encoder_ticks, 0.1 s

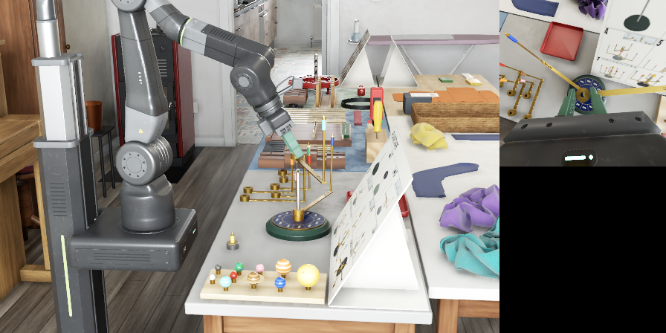R joints 12 7 102 22 47 136, 465 -83 983, 46 18 -87, 35 -94 -1, 27. Torso joints 354. Camera 566 -1750 1435, -12 95 -28, 99 12 -2
2179,2132,3211,2297,2580,3600,27,354

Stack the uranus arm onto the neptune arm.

2186,2151,3222,2306,2550,3579,15,354
